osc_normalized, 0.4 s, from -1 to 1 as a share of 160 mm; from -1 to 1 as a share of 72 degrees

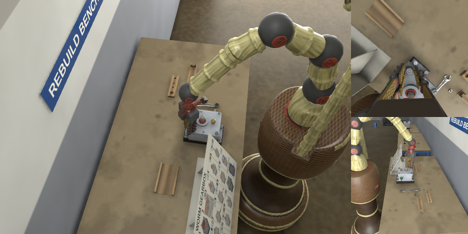R 464 314 150, 0 0 -100, 92 -39 0, 25. Base. Camera 61 962 1465, 32 -43 -85, -84 -54 -4

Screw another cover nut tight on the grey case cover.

[-0.003, -0.001, 0.000, 0.000, -0.004, 0.696, 0.62, 0.000, 0.000, 0.000]
